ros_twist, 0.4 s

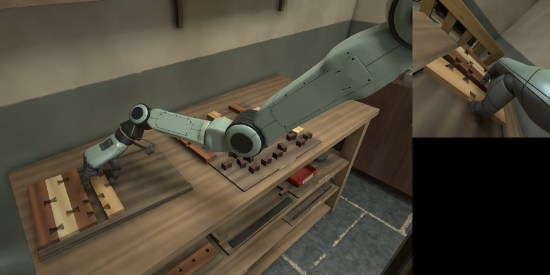R 721 321 48, 21 20 -96, 21 95 24, 35, tips 20 19 149, 19 93 150, 8 52 89, -13 48 79. Base. Camera 38 557 649, 56 -61 -56, -74 -67 0

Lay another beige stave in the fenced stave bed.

twist: {linear: {x: 0.012, y: 0.051, z: 0.000}, angular: {x: 0.00, y: 0.00, z: 0.00}}
gripper: {position: 0.035}
thumb: {thumb_x: 0.000, thumb_y: 0.000, thumb_z: 0.000}
index: {index_x: 0.000, index_y: 0.000, index_z: 0.000}
middle: {middle_x: 0.000, middle_y: -0.001, middle_z: 0.004}
ring: {ring_x: 0.000, ring_y: 0.000, ring_z: 0.000}
cmd_vel: {linear: {x: 0.000, y: 0.000}, angular: {z: 0.000}}
